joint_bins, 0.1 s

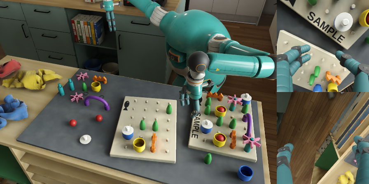R joints 141 111 -81 117 119 -110 -30, 364 -377 1057, 0 1 -100, 32 95 1, 126, tips 0 -75 146, 12 74 147, -12 74 147. L joints 122 104 -78 105 112 -100 -77, 440 395 991, -3 -5 -100, 31 95 -5, 54, tips 0 36 145, 12 -35 146, -12 -35 146. Torso joints 371. Base. Camera 985 839 1661, -42 -63 -65, -82 57 -2

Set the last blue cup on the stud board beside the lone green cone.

128 128 128 128 128 128 128 255 128 128 128 128 128 128 128 128 128 124 133 128 118 126 127 113 109 128 128 128 128 128 128 128 128 128 128 128 128 128
